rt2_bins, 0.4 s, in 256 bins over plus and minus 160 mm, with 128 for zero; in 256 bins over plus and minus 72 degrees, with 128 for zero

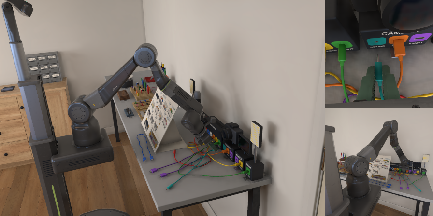R 669 -267 847, 57 -3 -82, -6 -100 0, 10. Base. Camera 25 -1458 1619, 28 89 -37, 94 -33 -7

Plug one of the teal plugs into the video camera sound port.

0 142 127 129 128 128 128 255 128 128 128
